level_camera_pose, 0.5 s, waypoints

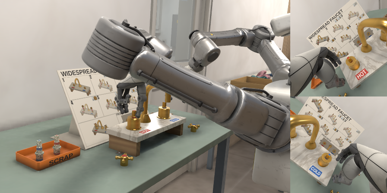R 146 276 1305, -1 100 0, -86 -1 51, 48, tips 13 19 134, 25 83 136, 7 83 135, -11 43 71. L -32 276 1055, 0 100 1, 75 1 -66, 48, tips 13 -19 134, 26 -83 135, 7 -83 135, -11 -43 71. Base. Camera 428, 1 21 98, 100 -5 0
R536569576499600500414499551048t500500500i500500500m500500500r500500500 L492569514500600501575501434048t500500500i500500500m500500500r500500500 B500500500

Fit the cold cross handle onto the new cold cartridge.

R558595587500600500406500535048r500500499 L488595490500600500561500421048
